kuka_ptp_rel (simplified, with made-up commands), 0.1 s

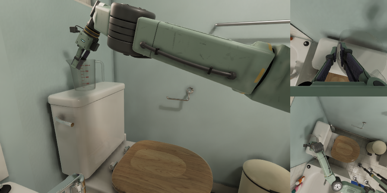R joints -1 106 82 51 -69 -88 118, 948 -255 943, 56 8 -83, 24 -97 6, 10. Torso joints 515. Camera 418 305 986, 32 -91 -26, -94 -34 1

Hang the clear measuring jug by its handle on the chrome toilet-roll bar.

PTP_REL {A1 0.09, A2 0.37, A3 -0.25, A4 -0.33, A5 -0.10, A6 -0.32, A7 0.33}
GRIP(0.2)
